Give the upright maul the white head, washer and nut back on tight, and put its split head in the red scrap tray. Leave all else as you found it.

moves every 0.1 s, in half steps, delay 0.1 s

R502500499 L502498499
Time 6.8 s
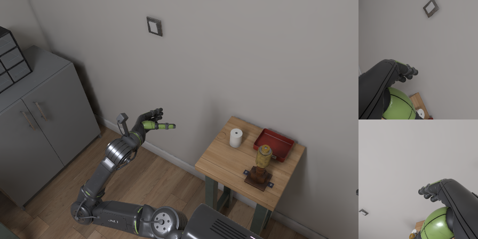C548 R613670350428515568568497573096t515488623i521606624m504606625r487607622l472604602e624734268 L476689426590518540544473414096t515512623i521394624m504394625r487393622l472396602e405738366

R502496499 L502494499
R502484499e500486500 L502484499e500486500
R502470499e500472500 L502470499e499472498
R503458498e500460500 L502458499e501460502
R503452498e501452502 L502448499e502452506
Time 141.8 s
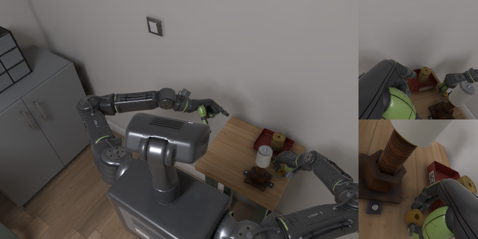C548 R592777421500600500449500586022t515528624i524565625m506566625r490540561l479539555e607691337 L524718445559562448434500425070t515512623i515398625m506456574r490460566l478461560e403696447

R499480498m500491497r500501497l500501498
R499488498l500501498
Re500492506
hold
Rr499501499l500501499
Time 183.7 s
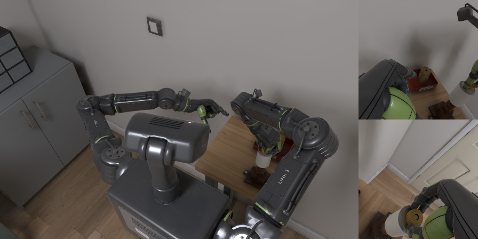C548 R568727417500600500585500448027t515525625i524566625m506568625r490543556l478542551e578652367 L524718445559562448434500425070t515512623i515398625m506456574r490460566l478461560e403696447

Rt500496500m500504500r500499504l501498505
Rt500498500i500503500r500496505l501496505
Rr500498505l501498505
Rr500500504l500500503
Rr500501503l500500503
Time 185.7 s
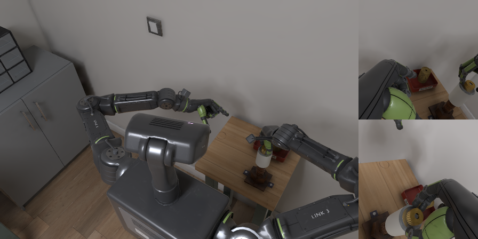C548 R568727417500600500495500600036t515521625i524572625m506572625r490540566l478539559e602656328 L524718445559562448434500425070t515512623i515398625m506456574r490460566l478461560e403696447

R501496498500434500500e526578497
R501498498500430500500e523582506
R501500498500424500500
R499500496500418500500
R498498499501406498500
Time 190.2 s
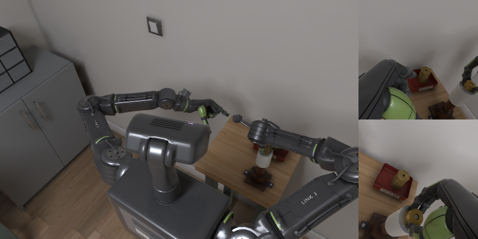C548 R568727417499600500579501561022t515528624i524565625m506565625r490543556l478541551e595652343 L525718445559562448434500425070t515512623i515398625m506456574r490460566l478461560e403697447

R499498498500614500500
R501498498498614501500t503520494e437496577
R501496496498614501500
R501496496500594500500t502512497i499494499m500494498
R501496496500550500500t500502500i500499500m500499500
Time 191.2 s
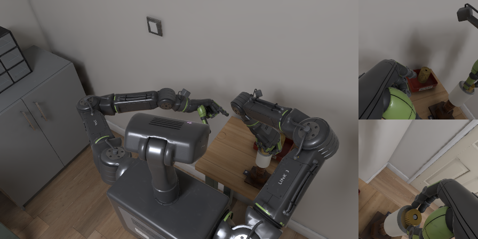C548 R567727417500600500585500448034t514522625i524571626m506571626r490542557l478540552e578652367 L524718445559562448434500425070t515512623i515398625m506456574r490460566l478461560e403696447

Ri500501500r500499504
R501500498500484500500r500497504l500500503e499492496
R501500498500446500500r500498504l500501503
R499498496502414499500
R499496496502400499500l501500502e536484446
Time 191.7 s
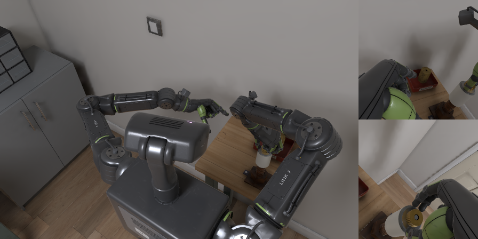C548 R568727417500600500598500483036t515521624i524572626m506572625r490539564l478540558e581650363 L524718445559561448434500425070t515512623i515398625m506456574r490460566l478461560e403696447

R501496496500400500500r500501501
R501498496500400500500r500501501l500500501e549498432
R501498498500400500500r500501501l500500501
R501498498500400500500
R501498496500402500500e551526417
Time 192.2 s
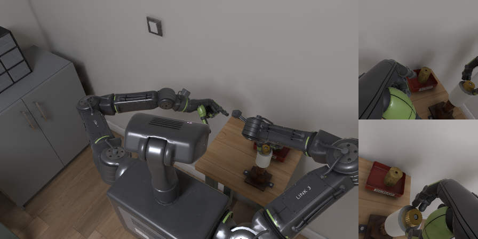C548 R568727417500600499577500564036t515521624i524572626m506572625r490540565l478539559e592649347 L524718445559562448434500425070t515512623i515398625m506456574r490460566l478461560e403696447

R501498496500404500500
R501498498500408500500
R501500498500418500500e523526452
R502498499502430501500
R500496500502434501500
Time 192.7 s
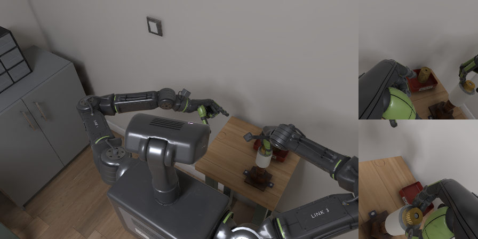C548 R568727417501600499502501600036t515521624i524572626m506572625r490540566l479539559e602656329 L524718445559562448434500425070t515512623i515398625m506456574r490460566l478461560e403697447

R499498498500434500500e522558491
R499498498500434500500e525582501
R501500498500428500500e520588513
R501500498499418498500e511590532
R501500498499418498500t500507500i500493500m500494500
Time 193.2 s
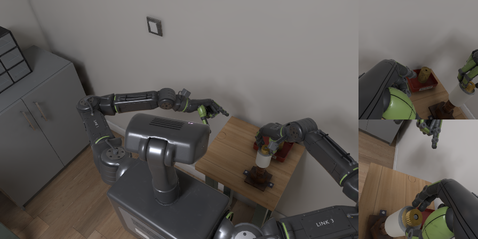C548 R568727417500600500441500581036t515521624i524572626m506572625r490540566l479539559e608673327 L524718445559562448434500425070t515512623i515398625m506456574r490460566l478461560e403697447

R499498498502444499500t500503500i500498500m500499500
R498496499502474499500t501509498i499495499m500495499r500500499l500500499
Rt500505500i500493500m500494500r500500501l501500500
R499498496500498500500i500495500m500495500
Rt500499500i500499500m499500500r500500501l500500501
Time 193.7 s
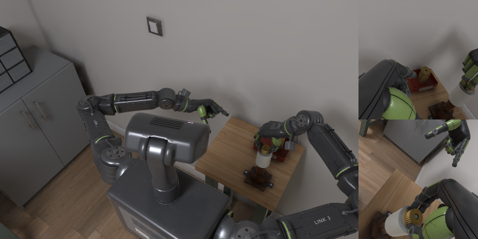C548 R568727417500600500417500555025t515527624i524566626m506567626r490540566l479539559e607682333 L524718445559562448434500425070t515512623i515398625m506456574r490460566l478461560e403696447

Rt501509497i499498498m500498498r500500498l500500499
Rt502516495i499494498m500494497r500500497l500500497
Rt502519494i499492497m500492496
Rt502517495i499491498m500491497r500500497l501500497
Rt502517495i499490497m499490497r500500497
Rl501501498
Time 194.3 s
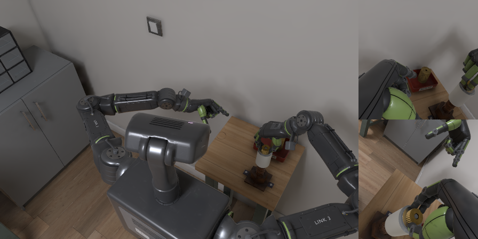C548 R568727417500600500417500555022t515529623i524566625m506566625r490540563l479539556e607682334 L524718445559562448434500425070t515512623i515398625m506456574r490460566l478461560e403696447

R499498498500520500500t502518495r500500497l500500498
R499498498500554500500
R499496496500576500500m500492497r500500497l500500498e505468459
R499498496502580499500
R499498498502578499500
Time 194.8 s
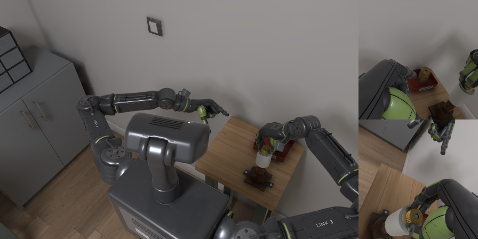C548 R568727417500600499440501580022t515529624i524565625m506566625r491540559l479540554e608678328 L524718445559562448434500425070t515512623i515398625m506456574r490460566l478461560e403696447

R499498498501578502500i498491498r499501499l500501499
R498498499501580502500e496490514
R498498499501584502500
R500498500501588502500r500501499l500501499
R500498500500596500500
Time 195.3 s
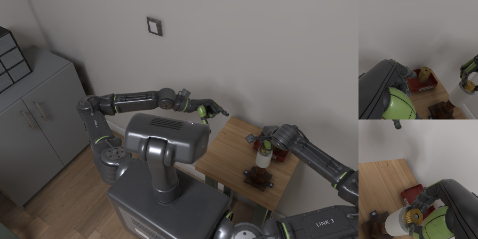C548 R568727417500600500512500599022t515529624i524566625m506566625r490541557l479541552e607673328 L524718445559562448434500425070t515512623i515398625m506456574r490460566l478461560e403696447

R500498500500606500500e467474589
R500498500500612500500r500502499
R499498498500612500500e448482600
R499498498500600500500e448470580
R499498496498586501500e439446563
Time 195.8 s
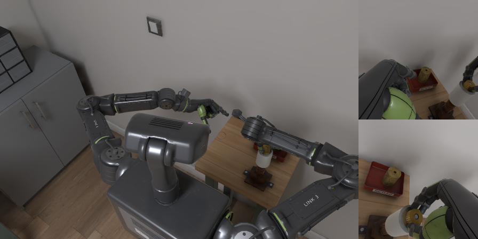C548 R568727417500600500589500545022t515529624i524566625m506566625r490543556l478542551e598667351 L524718445559562448434500425070t515512623i515398625m506456574r490460566l478461560e403697447

R501498496498580501500e435436550
R501498496500578500500e438448543
R501498496500578500500t506518494e449472540
R501498496500574500500t506514496i498494498m500492497
R501498498500550500500t504505499i499498499m500497499
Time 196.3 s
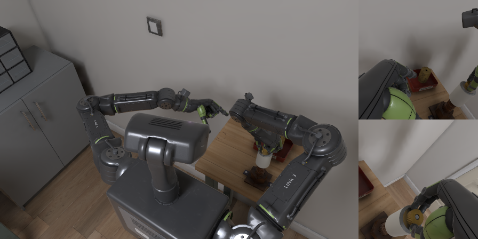C548 R567727417500600500595500469022t510529624i524565625m506567625r490543556l478542551e582654365 L524718445559562448434500425070t515512623i515398625m506456574r490460566l478461560e403697447

R501498498501522502500t501499500i500501500m500501500
Rt501497500i500504500m500504500
R501498496502502499500t501495500i500505500m500505500
Rt503494500i500507500m500505500r500500503l501498502
R501498498500500500500t504495500i500504500r500499504l500498505
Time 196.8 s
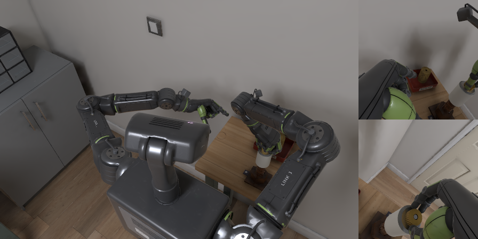C548 R568727417500600500585500448029t511525624i524568625m506570625r490543556l478542551e581656367 L524718445559562448434500425070t515512623i515398625m506456574r490460566l478461560e403696447

Rt503497501m500501500r500498507l500499504
Rt502499501l500499503
Rr500500503l500500502
Rt500501500r500500502
Rt500501500r500500502l500500502
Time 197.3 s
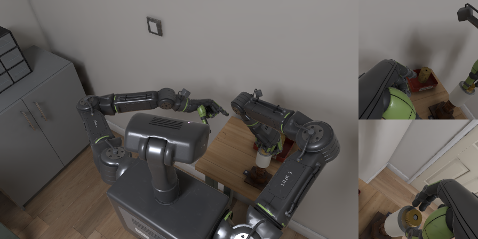C548 R568727417500600500585500448037t515521625i524572625m506573625r490541564l478540557e581656367 L524718445559562448434500425070t515512623i515398625m506456574r490460566l478461560e403697447

hold
Rl501500502
Rr500499501
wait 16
R499498496500470500500e504490491
R499498498500440500500
R501498496500430500500
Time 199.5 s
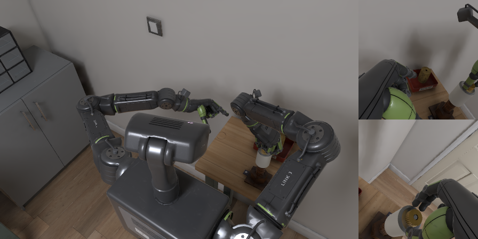C548 R568727417500600500592500462036t515521625i524572625m506573625r490540566l479540559e582654365 L524718445559561448434500425070t515512623i515398625m506456574r490460566l478461560e403696447

R501498496500434500500t500506500i500495500m500494500
R501498496500458500500t500503500i500498500m500499500
R499498498t501511498i499496500m500496499r500500499l500500499
Rt500505500i500496500m500495500r499500500l500499501
Rt500499500m500496500
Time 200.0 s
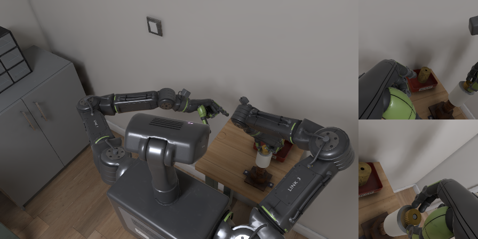C548 R568727417500600499600500500029t515526624i524569625m506570625r490540566l479540559e586653360 L524718445559562448434500425070t515512623i515398625m506456574r490460566l478461560e403696447

Ri500501500m500496500r500500501
Rt501508498i499498499m500499499
Rt502518495i499493498m500494497r500500497l501501498
R501498498502506499500t502520495i499491498m500493497r500500497e494494502
R501498498502530499500t501514496i499492498r500500497l501500497
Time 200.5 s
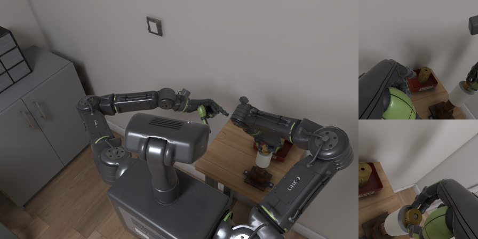C548 R568727417500600499600500499023t515528624i524568625m506566625r490540566l479539560e586653360 L524718445559562448434500425070t515512623i515398625m506456574r490460566l478461560e403696447

R501498498500556500500t502516496i499491498r500500497l501500497
R501498498500568500500m499492497
R501498498500566500500r500500497l500500498
R501498496500540500500t504516495r500500497l500500498
R501498496500514500500t506518495l500500498
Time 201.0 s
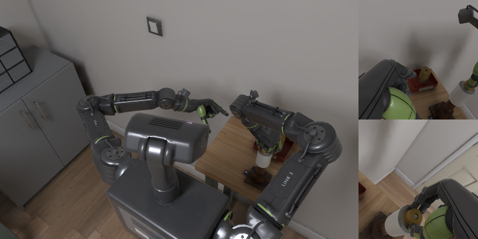C548 R568727417500600500588500453022t512529624i524566625m506566624r490540561l479539555e581656367 L524718445559561448434500425070t515512623i515398625m506456574r490460566l478461560e403697447

Ri498492498r500501497l500501498
R501498496t508520494i498491497m500491497l500501498
Rt508522492i497489496m500490496
Rt508523492i497488496m500489496r500501499l500501499
Rm500490496l500501499
Rt509523492r499501499
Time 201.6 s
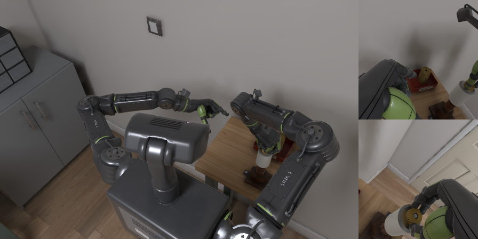C548 R567727417500600500586500448021t512530624i524566625m505565624r490541557l478541551e581656368 L524718445559562448434500425070t515512623i515398625m506456574r490460566l478461560e403697447

hold
hold
Rr500502499
hold
hold
hold
hold
Rt510523491
hold
hold
hold
hold
Rt511523492i498487496
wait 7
Rt510521493i497488497m500492497
Rt505510498i498495499m500496499
Rt500499500i500501500m500501500
Rt500497500i501502500m500503500
Rt500496500i501504500m500505500
Rt501493500i500506500m500506500r500499502l500499502
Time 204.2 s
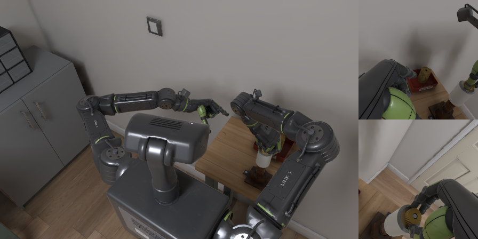C548 R568727417500600500585500448027t513526624i525569625m506567624r490543556l478541551e581656367 L524718445559562448434500425070t515512623i515398625m506456574r490460566l478461560e403697447

Rt502493500i499504500r500498506l500499503
Rt503495500i499501500m501503501r500499504l501497504
Rt502499500r500497504l501499505
R501498496500472500500r500498504e504488491
R501498498500436500500t500502500i500498500m500498500r500499505l500500504
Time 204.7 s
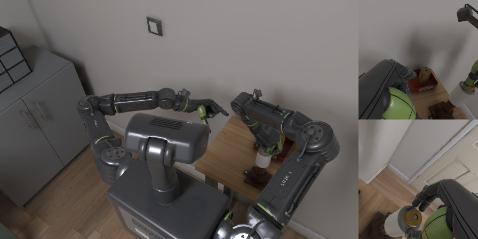C548 R568727417500600500587500450037t515520624i524572625m506572625r490540561l479539556e581656368 L524718445559562448434500425070t515512623i515398625m506456574r490460566l478461560e403697447

R499498496500442500500t500511500i500490500m500489500
R499498496500474500500i500490500
Rt500509500i500495500m500495500
Rt500501499
Rt501510497i499495498m500496497r500501499l501500499
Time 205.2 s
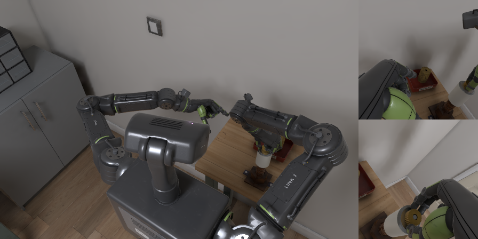C548 R568727417500600499598500480024t515526625i524566626m506565626r490540566l478539559e583653363 L524718445559562448434500425070t515512623i515398625m506456574r490460566l478461560e403696447

Rt502517495i498490497m499491496r500500497l501500497
R501498496t502521493i498489496m499490495
Rr500500497
R501498498501514502500t502521493i498488496m500490496r500500497l501501497
R501498498501532502500i498488497
R501496496500544500500r500500497
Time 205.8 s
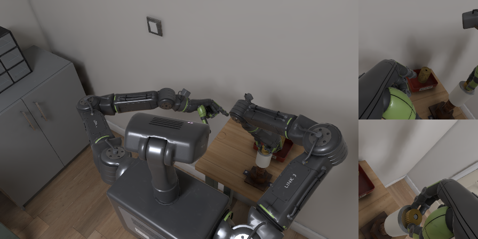C548 R568727417499600500596500473021t514528624i524564625m506564625r490540561l479540555e583654365 L524718445559562448434500425070t515512623i515398625m506456574r490460566l478461560e403696447

R499498496500546500500t505521493i498489497r500501497l500500498
R499498496500532500500
Rt510521494m499488496r500501498l500500498
hold
Rt512521494r499501498l500501499
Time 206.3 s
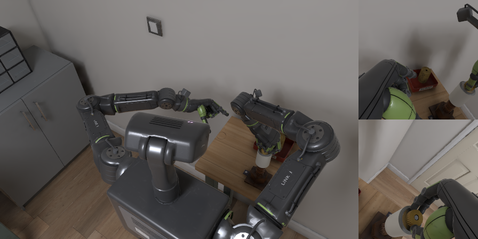C548 R568727417500600500586500448021t509528623i524563625m507565625r490541558l479540553e581656367 L524718445559562448434500425070t515512623i515398625m506456574r490460566l478461560e403696447

hold
hold
Rt510522493m500491496r500502499l500501499
hold
hold
hold
Rt511522493i497488496
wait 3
Rt512522493
Rt507513497i499493498m500495498
Rt501501500i500499500m500499500
Rt500498500i500502500m500502500
Rt500496500i500504500m500504500
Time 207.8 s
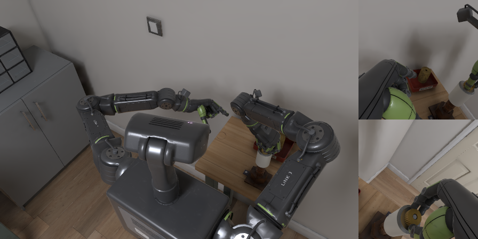C548 R567727417500600500586500449022t512527624i524565625m506563625r490543556l478542551e581656367 L524718445559562448434500425070t515512623i515398625m506456574r490460566l478461560e403696447

Rt501494500i499507500m500508500r500499502l500499501
Rt502494500m500509500r500498504l500499504
Rt502497500i500504500m500506500r500497505l500499503
Ri500501500m500502500r500499506l501499505
R501496496t502491501i500510500m500509500
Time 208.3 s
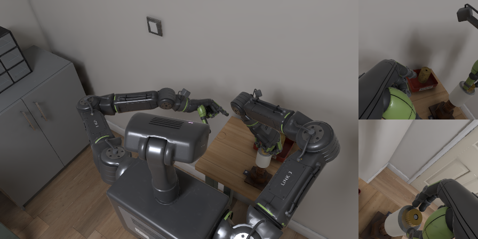C548 R567727417500600500586500448037t513520624i523572626m506573625r490541559l478540554e581656368 L524718445559562448434500425070t515512623i515398625m506456574r490460566l478461560e403696447

R501490498t501489501i500512500m500511500r500500504l500500503
R501480498t501491500i500509500m500509500l500500502e493486498
R501464496t500484500i500516500m500516500r500500502l500500502
R504454493504498499500t500477498i500523499m500524500r500500502
R513450486510490499500e503456462
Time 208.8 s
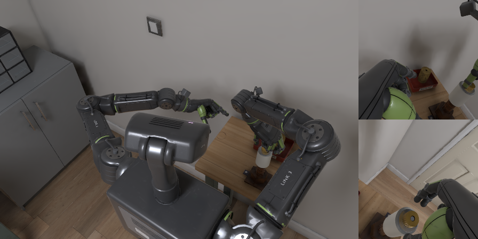C548 R568723417500600500586500448063t515508625i524586626m506586626r490541565l478540558e580653366 L524718445559562448434500425070t515512623i515398625m506456574r490460566l478461560e403696447

R527456478520478498500l501499501e518448434
R542468465532466497500e549464403
R554480455541458497500e577498378
R561486451545452497500e585528357
R559490452545452497500
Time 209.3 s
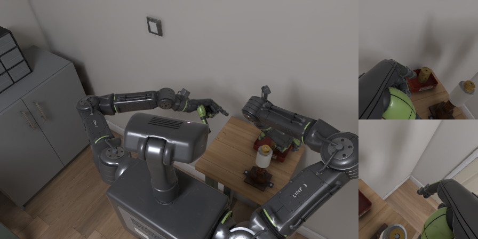C548 R576713411499597523596507472096t515488623i524604625m506607625r490540566l479539560e590645344 L524718445559561448434500425070t515512623i515398625m506456574r490460566l478461560e403696447

R558492454544452495500
R556492457544454495500
R554490457544456495500
R549492461538460495500
R537494470528472496500
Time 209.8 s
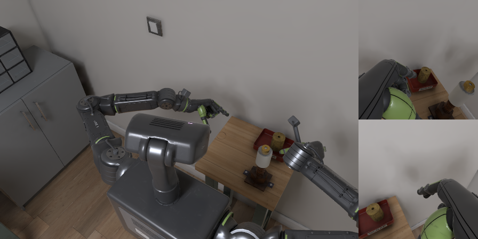C548 R592710401483580558598506520096t515488623i524604625m506607625r490540566l479539560e605668297 L524718445559562448434500425070t515512623i515398625m506456574r490460566l478461560e403697447

R524496483518484499500
hold
R500498500
R498496499500500500500
hold
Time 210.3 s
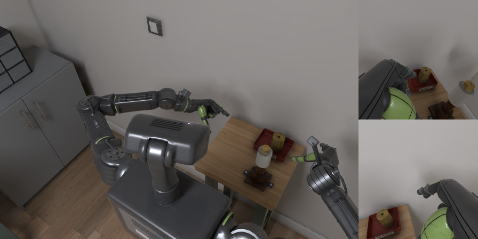C548 R597710397475571566594500535096t515488623i524604625m506607625r490540566l479539560e602681282 L525718445559562448434500425070t515512623i515398625m506456574r490460566l478461560e404697447

R497498497
hold
hold
hold
hold
R498498501
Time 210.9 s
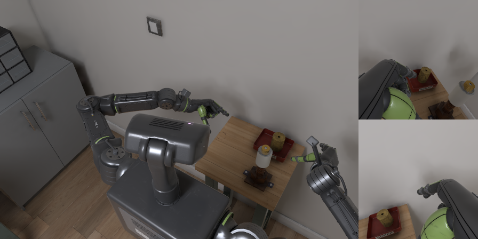C548 R597710397475571566594500535096t515488623i524604625m506607625r490540566l479539560e602681281 L525718445559562448434500425070t515512623i515398625m506456574r490460566l478461560e403697447

R496498501
hold
hold
hold
hold
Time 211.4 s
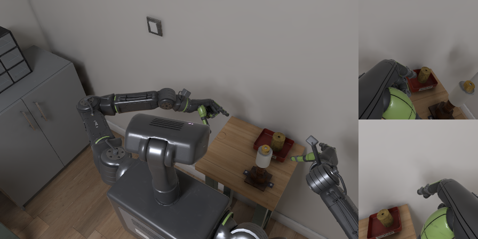C548 R597710397475571566594500535096t515488623i524604625m506607625r490540566l479539560e602681282 L525718445559562448434500425070t515512623i515398625m506456574r490460566l478461560e403697447

hold
hold
hold
hold
hold
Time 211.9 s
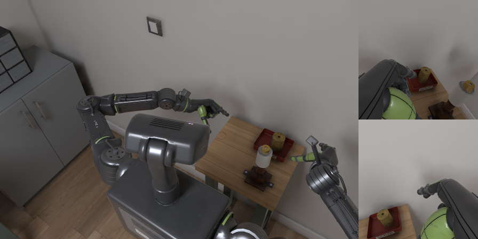C548 R597710397475571566594500535096t515488623i524604625m506607625r490540566l479539560e602681282 L525718445559562448434500425070t515512623i515398625m506456574r490460566l478461560e403697447

hold
hold
hold
hold
hold
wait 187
done
